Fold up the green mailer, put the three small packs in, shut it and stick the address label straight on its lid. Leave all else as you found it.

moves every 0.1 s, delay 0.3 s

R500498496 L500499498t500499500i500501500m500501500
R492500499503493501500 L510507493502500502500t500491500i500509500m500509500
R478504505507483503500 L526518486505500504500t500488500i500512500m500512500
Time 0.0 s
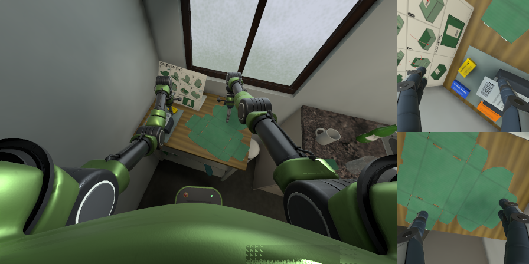C563 R550692389500600500505500600126t500425646i512574647m488574647e553605325 L453691408502588548496548412126t500575645i512426647m488426647e448632310

R465508507510472505500 L540529477509501506500t500489500i500511500m500511500
R456508509511466506500 L548533470512501507500t500489500i500511500m500511500
R453508505511462506500 L551534464513502507500t500489500i500511500m500511500
R452507503510461506500 L551532460514502507500t500489500i500511500m500511500
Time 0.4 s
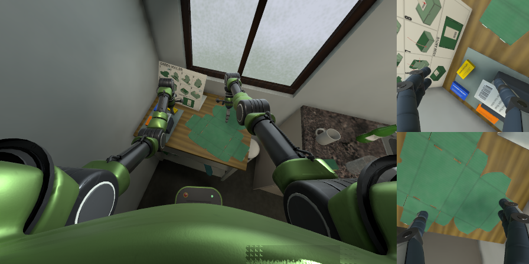C563 R547693390498600503496497600126t500425646i512574647m488574647e552606324 L457694406500587550495550413113t500566646i512436647m488436647e449633308

R453507500509460505500 L549529455515503506500t500489500i500511500m500511500
R454506498508460504500 L547526451516503505500t500489500i500511500m500511500
R455505495506460503500 L545522448516504503500t500489500i500511500m500511500
R456504492506460502500 L543519444517504502500t500489500i500511500m500511500
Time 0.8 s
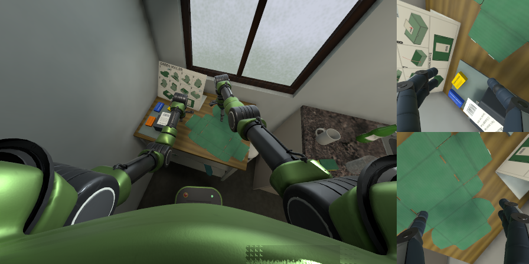C563 R532696394488599512458484589126t500425646i512574647m488574647e544611321 L472704396495579561489560421088t500553646i512448647m488448647e455643294

R458504490505460501500 L539514441517505500500t500489500i500512500m500512500
R460503488504460499500 L536510438518506499500t500488500i500512500m500512500
R462503486503460498500 L532505436518506498500t500488500i500512500m500512500
R464502485503460497500 L529501434518507496500t500487500i500513500m500513500
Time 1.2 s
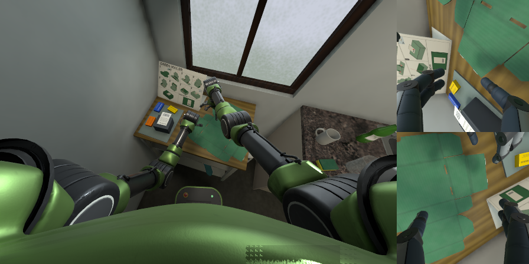C563 R518697393480597512426477563126t500425646i512574647m488574647e537616317 L486711381494567574484572433063t500541646i512460647m488460647e457651275

R466502483502459496500 L525496432517508494500t500495499i500504499m500504499
R468501482501460495500 L521492431517509493500t500483494i500513496m500513496
R471500481501460494500 L516487431516510491500t500495499i500504499m500504499
R473500480501460493500 L512483432515511490500t500485495i500512497m500512497
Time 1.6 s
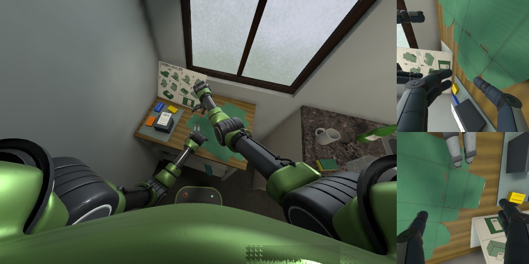C563 R506699389478597506406477525126t500425646i512574647m488574647e531621312 L496713362501552585482584449035t500526646i512474647m488474647e451656256

R479499483500468493500 L509479433514512489500t500505503i500498502m500498502
R487499488500479495500 L507475434513512488500t500496500i500503500m500503500
L505478447510511489500t500508503i500495502m500495502
L503485466
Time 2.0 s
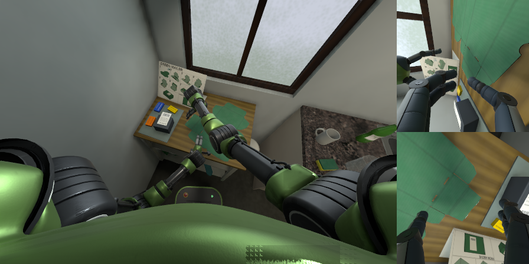C563 R497699384483599498403483483126t500425646i512574647m488574647e526625306 L502709341514536592486593465015t500515642i512483645m488483645e437656239

hold
hold
hold
hold
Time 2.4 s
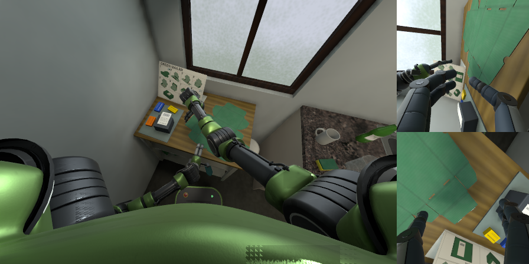C562 R495699382487599496405487470126t500425646i512574647m488574647e525627304 L503703326526525593492597476024t500521645i512480646m488480646e422652231

hold
hold
hold
R501499498 L501499498
hold
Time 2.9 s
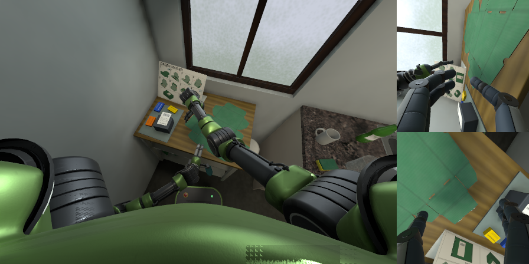C563 R495699382487599496405487470126t500425646i512574647m488574647e524627303 L503702326527524593493597477026t500522645i512479646m488479646e420651230

hold
hold
B499501498
B496505490
B489514474
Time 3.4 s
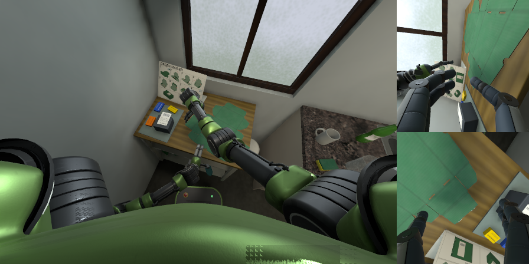C563 R495699382487599496405487471126t500425646i512574647m488574647e525627303 L503702325527525593493597477026t500522645i512479646m488479646e420651230

R500498498 B482523457
B477531443
B474535435
B473537432
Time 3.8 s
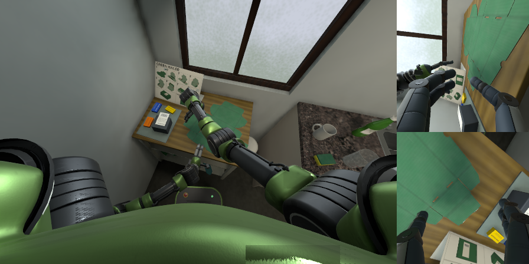C563 R494699381487599496405486471126t500425646i512574647m488574647e523627303 L503702324527525593493597476026t500522645i512479646m488479646e419651229

B474535435
B477530442
B482523455
B489515471
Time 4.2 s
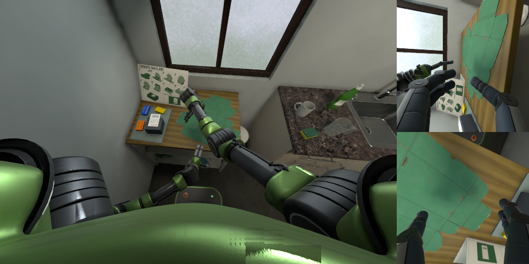C562 R495698382487599496405487470126t500425646i512574647m488574647e525628306 L504702326527524593493597477026t500522645i512479646m488479646e422651231

B496506488
hold
hold
hold
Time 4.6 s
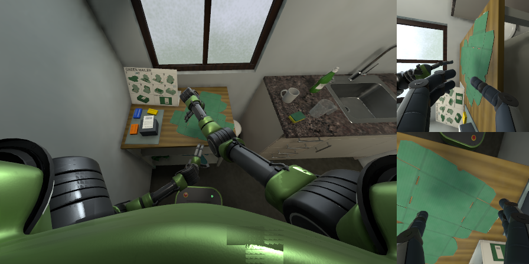C562 R496699383487599496405487471126t500425646i512574647m488574647e526627304 L504702326527524593493597477026t500522645i512479646m488479646e422651231

L500499497501500500500
L499499497
hold
hold
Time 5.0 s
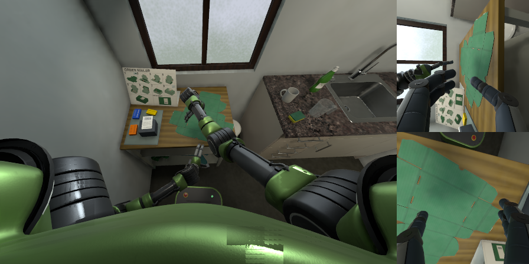C563 R495699382487599496405486471126t500425646i512574647m488574647e524627302 L503702325527525593493597476026t500522645i512479646m488479646e419651230

L501500500
hold
hold
hold
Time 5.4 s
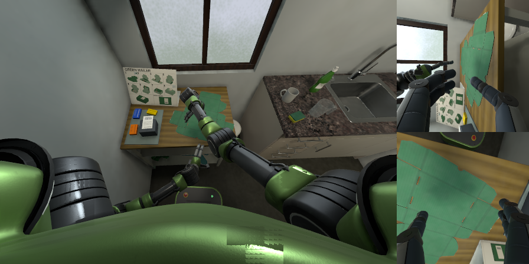C562 R495699382487599496405487471126t500425646i512574647m488574647e525627303 L504702325527524593493597477026t500522645i512479646m488479646e420651231

hold
L500500499
R501504499e500504501 L501505499e501506500
R501513499e500512501 L501513499e501514500
R501523499e500520502 L501523499e501522500
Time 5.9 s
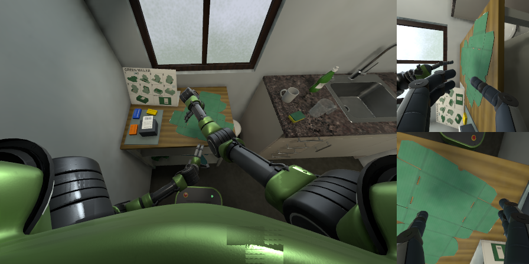C563 R495699382487599496405487471126t500425646i512574647m488574647e525627303 L504702325527524593493597477026t500522645i512479646m488479646e420651231

R501531499e499524502 L501531499e502527501
R500532499e499526502 L501532499e502529501
R500532499e499527502 L501532499e502529500
R500528499e500528501 L501529499e501529500
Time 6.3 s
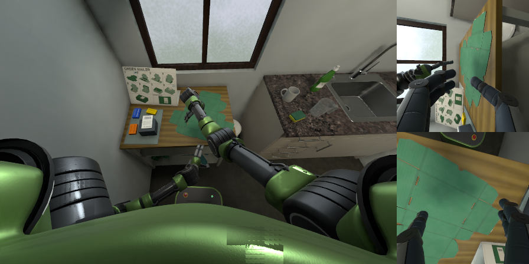C562 R495699382487599496405487471126t500425646i512574647m488574647e525627303 L504703325527524593493597477026t500522645i512479646m488479646e420651231

R501528499e500528501 L501528499e501529500
R501524499e500529500 L501524499e500529499
R501517499e501525500 L500516499e499524499
R501508499e501516500
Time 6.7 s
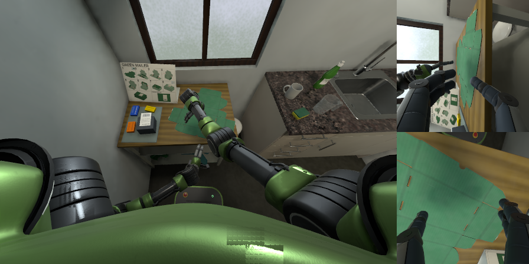C563 R495701382487599496405487471126t500425646i512574647m488574647e524627303 L504704325527524593493597477026t500522645i512479646m488479646e420651231

hold
hold
L501501499
hold
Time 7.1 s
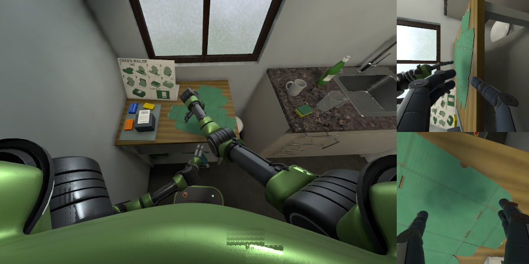C563 R495699382487599496405486471126t500425646i512574647m488574647e525627303 L504702325527524593493597477026t500522645i512479646m488479646e420651231

hold
R499511499
R498522499
R497530498
R497531498
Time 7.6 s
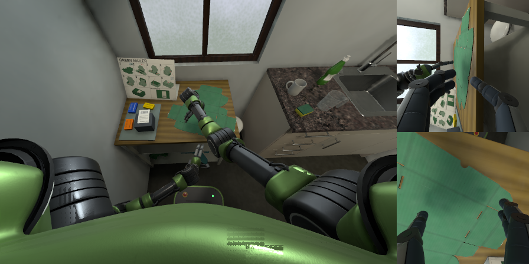C563 R495699382487599496405487471126t500425646i512574647m488574647e525627303 L504702325527524593493597477026t500522645i512479646m488479646e420651231

R498527498500500501500
R499522498
hold
R501507497
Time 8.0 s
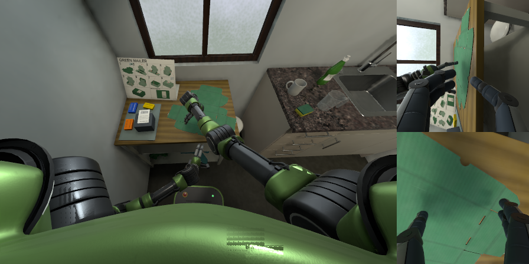C563 R494706382487599496405487471126t500425646i512574647m488574647e523624305 L504702325527524593493597477026t500522645i512479646m488479646e420651231

R502507489
R502507479
R503507470
R504506464t500503502
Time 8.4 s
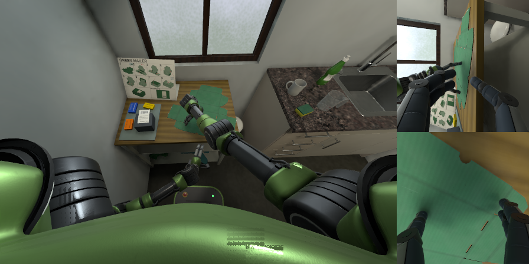C562 R494711383487599496405487471126t500424645i512574647m488574647e521619309 L504702326527524593493597477026t500522645i512479646m488479646e420651231

R504505463t500505503
R504505463t500507503
R503505464t500508503
R503505464t500509504
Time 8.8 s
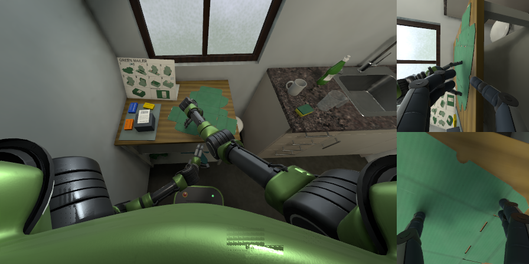C562 R494711376489599497405488470126t500420643i512574647m488574647e524630300 L504702326527524593493597477026t500522645i512479646m488479646e420651231

R503505464t500509504
R503504465t500509504
R502505472t500510504
R502504482
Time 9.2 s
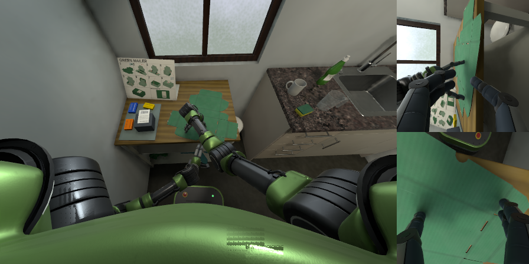C562 R495711367489599498405489470126t500421644i512574647m488574647e528639290 L504702326527524593493597477026t500522645i512479646m488479646e420651231

R501497490t500509503
R501490494t500509503
R501483496
R501478498
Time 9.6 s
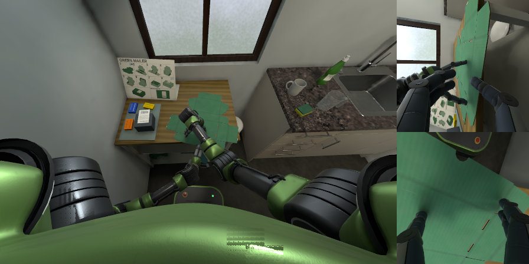C562 R495711359489599498405489470126t500424645i512574647m488574647e530644283 L504702326527524593493597477026t500522645i512479646m488479646e420651231

R501481498t500497499
Rt500494498
Rt500493498
hold
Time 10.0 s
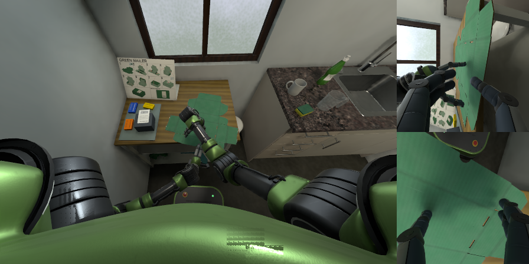C563 R495707358487599496405486470124t500432648i512574647m488574647e531644281 L504702325527524593493597477026t500522645i512479646m488479646e420651231

hold
hold
hold
R503481500501503507500t500508500i500492500m500492500 L502515498500498500500
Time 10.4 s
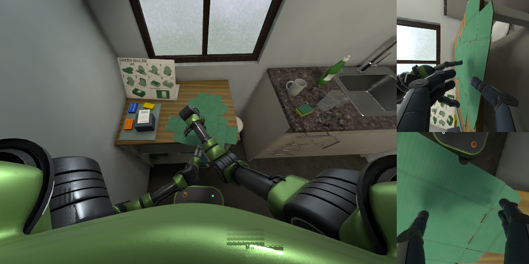C562 R495705358486599496406486471126t500425646i512574647m488574647e531644281 L504702326527524593493597477026t500522645i512479646m488479646e420651231

R507466501501506513500t500512500i500488500m500488500 L504529497500496500500
R517460506501509519500i500489500m500489500 L507538500500495500500
R528466511501510521500t500510499i500491499m500491499 L508536504500496500500
R539478516500511522500t500503500i500498500m500498500 L508526512500497500500
R547487520500511523500t500516501i500488501m500488501 L507517518
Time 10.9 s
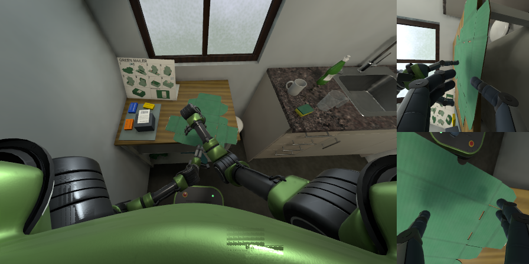C562 R496701358481598497406481473118t500431646i512567647m488567647e533645280 L504705325526524594493597477026t500522645i512479646m488479646e421652232

R553493523501511523500t500502500i500498500m500498500 L506509523
R553496523501511522500t500513501i500489501m500489501 L506506524
R540497517501508516500t500495499i500503499m500503499 L505503518
R524499509
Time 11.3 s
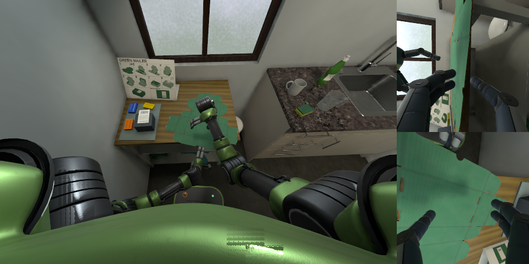C562 R505692362459591500410460483100t500441646i512559647m488559647e541648279 L506715328522524595494597477026t500522645i512479646m488479646e427654236

L501500504
hold
R500499499
hold
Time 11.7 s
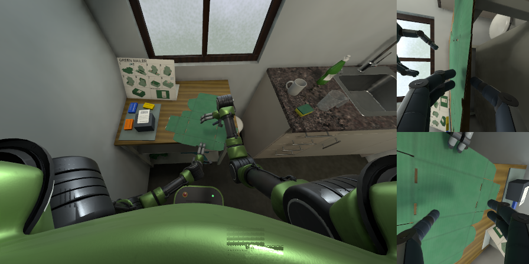C563 R517691368443582506418443491092t500445646i512555647m488555647e549649279 L507716334522524595494597477026t500522645i512479646m488479646e431655237

R503499501500501501500 Lt500496500i500504500m500504500
R517499507500503507500
R534499515501507513500 Lt500495500i500505500m500505500
R548499521501509518500 Lt500495500i500505500m500505500
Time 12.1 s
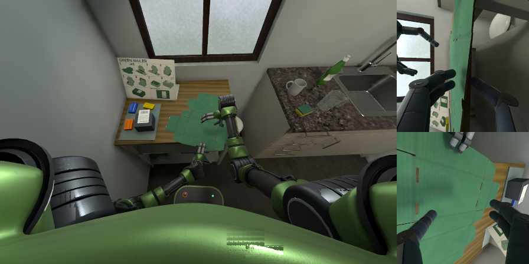C562 R518691369442581506419443491098t500442646i512557647m488557647e550649279 L507716335522524595494597477026t500522645i512479646m488479646e432655238

R555499524501511521500 Lt500496500i500505500m500505500
R557499525501511522500 Lt500495500i500505500m500505500
R557498525501511523500 Lt500495500i500505500m500505500
R557498525501511522500 Li500505500m500505500
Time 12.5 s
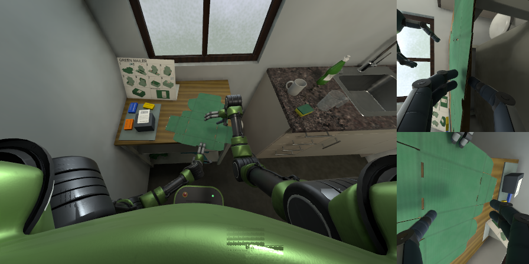C562 R526691372434575509425435495098t500442646i512557647m488557647e554648281 L507716335522524595494597477016t500517645i512484646m488484646e432655238

R557498525501512522500 Lt500495500i500505500m500505500
R557498525501512522500 Lt500495500i500505500m500505500
R557498525501512522500 Lt500495500i500505500m500505500
R557498525501512522500 Lt500496498i500504498m500504498
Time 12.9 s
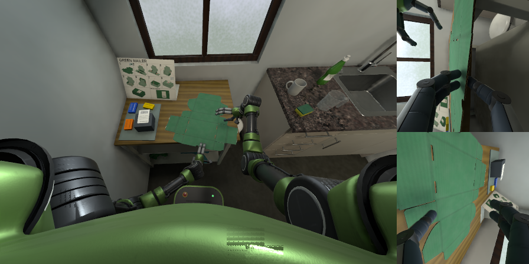C562 R542691381420557518442418502098t500442646i512557647m488557647e562645286 L507716335522524595494597477005t500512645i512489647m488489647e432655238

R554498523501511521500 Lt500487492i500511494m500511494
R540498517501508515500 Lt500478486i500518490m500518490
Lt500476485i500519490m500519490
hold
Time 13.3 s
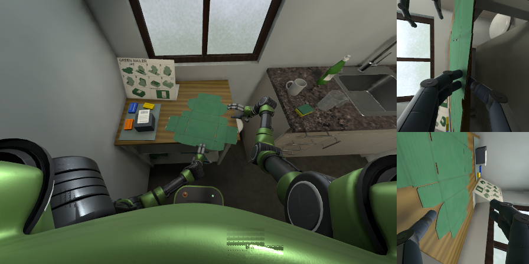C562 R560690389411536529464407508098t500442646i512557647m488557647e574639294 L507716335522524595494597477000t500509646i512492647m488492647e431655238

R501499500500501501500 Lt500478487
R499499499
hold
hold
